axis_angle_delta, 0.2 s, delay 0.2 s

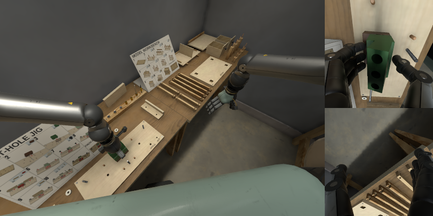R 518 -432 121, 0 0 -100, 0 100 0, 126, tips 0 -75 145, 23 74 147, 0 74 147, -23 74 147. L 368 185 77, 1 0 -100, -77 -64 -1, 52, tips 0 36 145, 23 -34 147, 0 -34 147, -23 -34 147. Base. Head -9 53. Camera 128 -13 734, 59 -9 -80, -16 -99 0

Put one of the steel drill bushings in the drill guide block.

right rotation: -0.60 -0.79 0.13 0.1; thumb: 0.0 0.0 0.0; index: 0.0 0.0 0.0; middle: 0.0 0.0 0.0; ring: 0.0 0.0 0.0
left position: 0.0 0.1 1.2; gripper: 5.2; thumb: 0.0 -0.1 0.0; index: 0.0 0.0 0.0; middle: 0.0 0.0 0.0; ring: 0.0 -0.1 0.0
base: 0.0 0.0 0.0
